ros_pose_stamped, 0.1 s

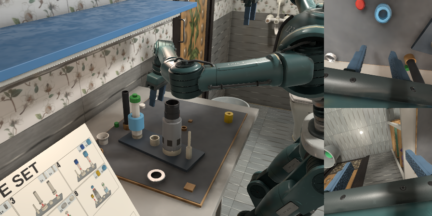R 309 -298 1191, 0 0 -100, 0 100 0, 110. L 544 123 942, 17 -2 -98, 12 99 0, 48. Base. Camera 67 1016 1427, 40 -79 -46, -89 -45 -1
right_pose: {position: {x: 0.3092, y: -0.2977, z: 1.1907}, orientation: {x: 0.000, y: 1.000, z: 0.000, w: 0.000}}
right_gripper: {position: 0.1100}
left_pose: {position: {x: 0.5444, y: 0.1230, z: 0.9422}, orientation: {x: 0.059, y: 0.994, z: -0.004, w: 0.087}}
left_gripper: {position: 0.0480}
base: {forward: 0.0000, left: 0.0000, turn_left: 0.000}

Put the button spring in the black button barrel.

right_pose: {position: {x: 0.3091, y: -0.2977, z: 1.1907}, orientation: {x: 0.000, y: 1.000, z: 0.000, w: 0.000}}
left_pose: {position: {x: 0.5736, y: 0.0781, z: 0.9270}, orientation: {x: 0.063, y: 0.991, z: -0.007, w: 0.122}}
